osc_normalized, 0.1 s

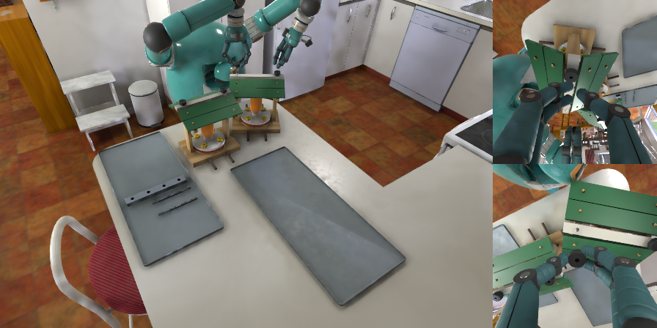R 313 -26 312, 0 -1 -100, 34 94 -1, 17, tips 0 -16 145, 12 17 146, -12 18 146. L 385 129 300, -19 -37 -91, 89 -46 0, 4, tips 0 11 146, 12 -10 146, -12 -10 146. Base. Camera 1319 -614 874, -61 39 -69, 53 85 0

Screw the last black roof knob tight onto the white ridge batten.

[-0.024, 0.018, -0.033, 0.002, 0.003, 0.047, 0.97, 0.000, 0.000, 0.000, 0.000, 0.000, 0.000, 0.000, 0.000, 0.000, 0.000, 0.000, 0.000, 0.000, 0.000, 0.000, 0.94, 0.000, 0.000, 0.000, 0.000, 0.000, 0.000, 0.000, 0.000, 0.000, 0.000, 0.000, 0.000]
